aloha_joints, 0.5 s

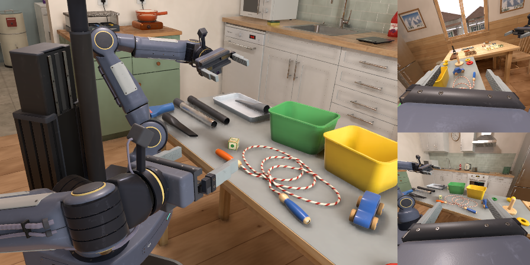R joints -78 -46 -64 97 17 67 102, 381 -263 277, 33 94 -7, 94 -31 14, 110. L joints 21 -35 -18 118 61 75 67, 303 277 297, 78 -63 -7, -62 -73 -29, 110. Torso joints 274. Base. Camera 532 -766 573, -27 87 -42, 95 31 2
[0.365, -0.602, -0.314, 2.057, 1.072, 1.313, 1.169, 1.00, -1.363, -0.795, -1.121, 1.687, 0.290, 1.172, 1.772, 1.00, 0.274, 0.000, 0.000, 0.000]

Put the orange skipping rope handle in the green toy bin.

[0.505, -0.651, -0.161, 2.092, 0.849, 1.260, 1.352, 0.61, -1.363, -0.795, -1.121, 1.687, 0.290, 1.172, 1.772, 1.00, 0.274, 0.000, 0.000, 0.000]
